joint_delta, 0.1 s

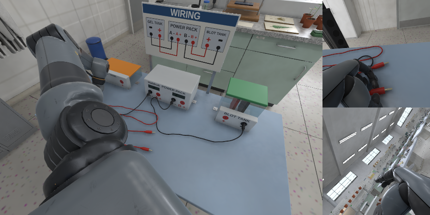R joints 108 82 -61 135 -145 74 -6, 510 -45 569, 71 69 12, 68 -72 12, 96, tips 17 -13 122, 29 106 123, 6 107 125, -18 107 121. L joints 52 99 -124 55 -48 80 6, 154 711 -2, -25 30 -92, 63 77 9, 1, tips 18 -33 106, 25 -57 108, 6 -44 65, -13 -41 58. Torso joints 615. Base. Head 49 49. Camera 101 58 567, 43 50 -75, 75 -66 0

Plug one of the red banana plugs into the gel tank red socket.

R500499500499500500500500 L501502501501498501500499t501496499i500503499m500499499r500500500 B500500500 E499500
